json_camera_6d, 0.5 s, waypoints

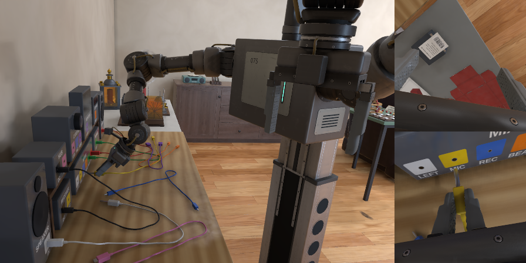R -360 148 1086, -73 68 9, -16 -30 94, 14. L 164 4 433, -6 95 30, 77 23 -60, 110. Base. Camera 534, 6 -95 -29
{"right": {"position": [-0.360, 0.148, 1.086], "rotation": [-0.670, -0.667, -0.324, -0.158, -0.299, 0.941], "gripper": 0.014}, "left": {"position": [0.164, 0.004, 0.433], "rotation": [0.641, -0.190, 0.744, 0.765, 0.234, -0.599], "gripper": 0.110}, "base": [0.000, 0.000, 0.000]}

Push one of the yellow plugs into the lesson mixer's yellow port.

{"right": {"position": [-0.374, 0.149, 1.086], "rotation": [-0.691, -0.649, -0.319, -0.158, -0.296, 0.942], "gripper": 0.000}, "left": {"position": [0.163, 0.004, 0.432], "rotation": [0.641, -0.190, 0.744, 0.765, 0.234, -0.599], "gripper": 0.110}, "base": [0.000, 0.000, 0.000]}
